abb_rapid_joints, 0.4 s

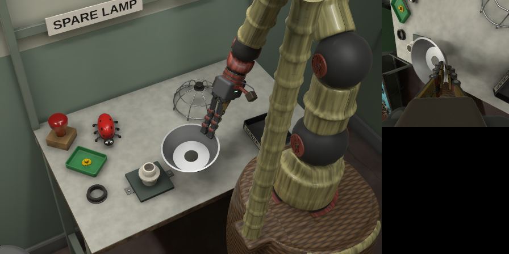R joints 4 3 40 117 41 39 -60, 366 92 127, -15 42 -89, 30 -84 -45, 8. Torso joints 262. Camera -504 625 1241, 60 -32 -74, -43 -90 4
MoveAbsJ [3.8,3.2,40.1,116.7,40.9,38.8,-60.0], vmax, fine, tool0;
g_MoveTo 8.3;
Set_torso [262.0];

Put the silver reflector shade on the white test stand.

MoveAbsJ [-10.5,3.8,34.9,114.0,37.5,42.5,-48.8], vmax, fine, tool0;
g_MoveTo 0.0;
